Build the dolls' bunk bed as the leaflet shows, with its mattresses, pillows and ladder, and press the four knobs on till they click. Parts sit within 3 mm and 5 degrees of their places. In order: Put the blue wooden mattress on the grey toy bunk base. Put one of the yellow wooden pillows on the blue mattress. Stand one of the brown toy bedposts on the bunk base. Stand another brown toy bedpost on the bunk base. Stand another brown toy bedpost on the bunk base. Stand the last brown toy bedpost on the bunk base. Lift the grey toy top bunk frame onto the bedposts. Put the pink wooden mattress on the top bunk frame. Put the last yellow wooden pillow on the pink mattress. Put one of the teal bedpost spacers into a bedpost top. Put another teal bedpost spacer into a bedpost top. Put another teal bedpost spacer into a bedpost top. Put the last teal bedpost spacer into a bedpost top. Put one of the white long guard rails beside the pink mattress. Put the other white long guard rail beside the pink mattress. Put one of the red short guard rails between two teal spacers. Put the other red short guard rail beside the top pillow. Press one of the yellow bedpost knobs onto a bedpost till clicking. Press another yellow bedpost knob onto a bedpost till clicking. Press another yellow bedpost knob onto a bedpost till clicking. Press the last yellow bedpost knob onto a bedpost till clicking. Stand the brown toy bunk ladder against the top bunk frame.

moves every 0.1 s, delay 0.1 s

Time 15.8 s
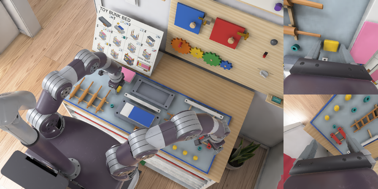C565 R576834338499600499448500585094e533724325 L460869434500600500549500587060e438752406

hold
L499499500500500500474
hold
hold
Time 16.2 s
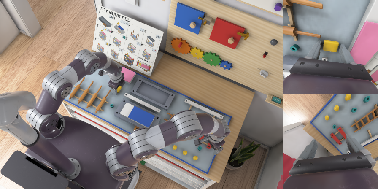C565 R576834338499600499448500585094e533724325 L460870434500600500549500587047e438752406

hold
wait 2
L501486494
L504473487
L511467470500499500500
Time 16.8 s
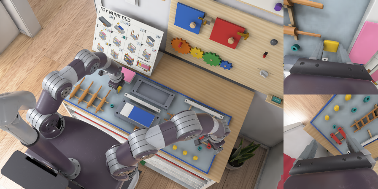C565 R576834338499600499448500585094e533724325 L460868434500600500549500587045e438750406

L518468454
L522473445499499500500
L522480443
L520487448
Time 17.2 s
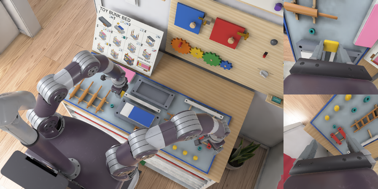C565 R576834338499600499448500585094e533724325 L467855417500600501547499588045e441737393

L516493455499501500500
L511499467
L507504479
L503504490
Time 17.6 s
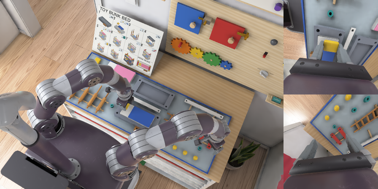C565 R576834338499600499448500585094e533724325 L474852399500600501548499588045e446733381

hold
L499499499
hold
L499499499
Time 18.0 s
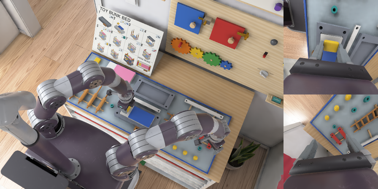C565 R576834338499600499448500585094e533724325 L475853396500600500548500588045e447734380

hold
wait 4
L499505500
L499510500
L499511500500501499500
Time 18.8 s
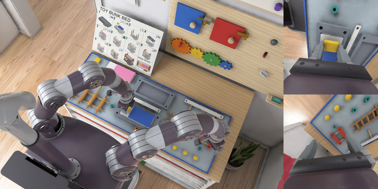C565 R576834338499600499448500585094e533724325 L475855396500600500548500588045e447734380

L499507500
L498504499
hold
hold
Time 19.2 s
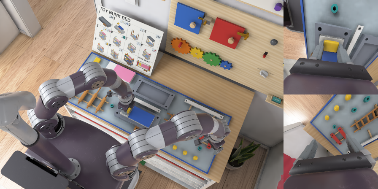C565 R576834338499600499448500585094e533724325 L475858396501600500549500587045e448737381

L499499500
L499499500500500500511
hold
hold
hold
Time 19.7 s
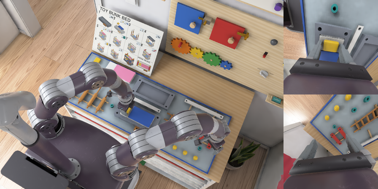C565 R576834338499600499448500585094e533724325 L475858396501600500549500587056e448737381

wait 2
L497486501500498501500
L494474502500494502500
L485471504498484504500
L477475506497476506500
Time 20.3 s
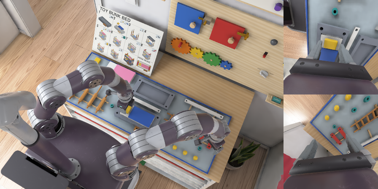C565 R576834338499600499448500585094e533724325 L474852397500600500545500589056e446733381

L472485508497471508500
L471495509497469509500
L472502508497469509500
L472505508498470510490
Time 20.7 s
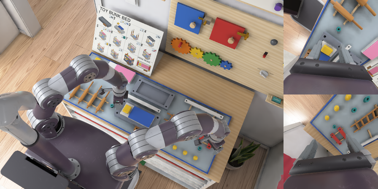C565 R576834338499600499448500585094e533724325 L463846400490599493502507600056e441728384

L472508507498470510500
L473509507498469510485
L473510507498469510500
L474510507498470510500
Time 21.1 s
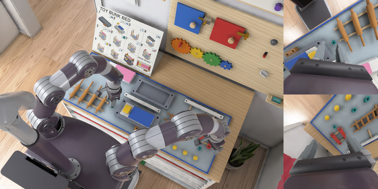C565 R576834338499600499448500585094e533724325 L453849403482597484462508592036e439732391

L474511506496471509500
L476512506496473507500
L479512505497476507500
L483511504498481506497
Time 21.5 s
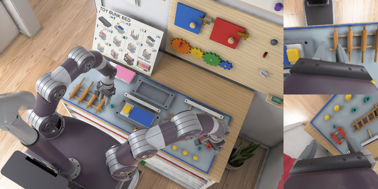C565 R576834338499600499448500585094e533724325 L441855407480593469423504564036e435738400

L488510503498486505500
L491509502499491504500
L495506501500495502500
hold
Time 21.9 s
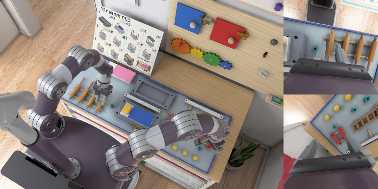C565 R576834338499600499448500585094e533724325 L437859408479590463412500548033e433743406

L499499500
hold
hold
hold
L499509500500501499500
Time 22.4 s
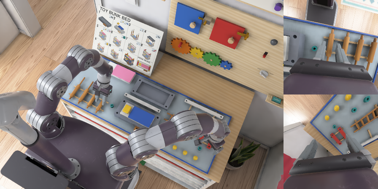C565 R576834338499600499448500585094e533724325 L437859408480591463412500548033e432744406

L499518500
L499519500
L499515499
L498510499
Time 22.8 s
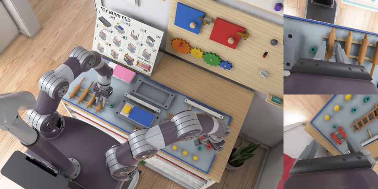C565 R576834338499600499448500585094e533724325 L437865408480591463412500548033e433749408

L499505500
L499501500
hold
L499499499500500500475
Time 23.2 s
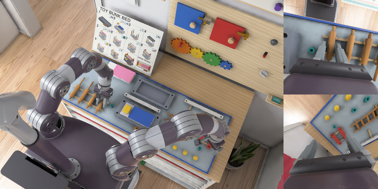C565 R576834338499600499448500585094e533724325 L437868408480591463412500548033e434751408

hold
L499500500
hold
hold
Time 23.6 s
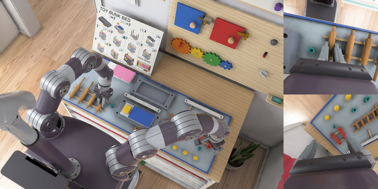C565 R576834338499600499448500585094e533724325 L437868408480591463412500548019e434751408

hold
L501487499501501499500
L506473498503503497500
L518462495509508493500
L530459492514512489500
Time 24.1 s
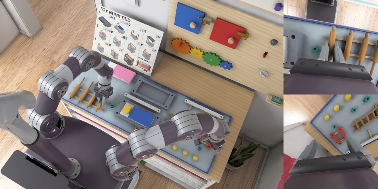C565 R576834338499600499448500585094e533724325 L438863408481592465413501550019e433746406

L540462490518515486500
L545469489520516484500
L549476489520516482500
L550480488519516480500
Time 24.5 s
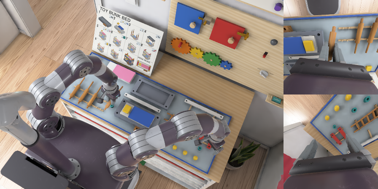C565 R576834338499600499448500585094e533724325 L454848404495600493426501567019e435727389

L551482488517515477500
L552483486515515475500
L554484485514514474500
L556485482514513474500e511507483
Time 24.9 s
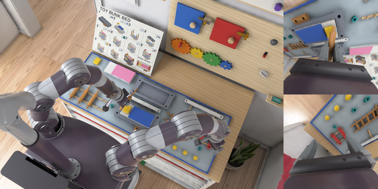C565 R576834338499600499448500585094e533724325 L478839399531593517445503584019e435722376

L555487482514512473500e516513486
L554489482513512472500
L553493483513511472500
L551498483513509474500
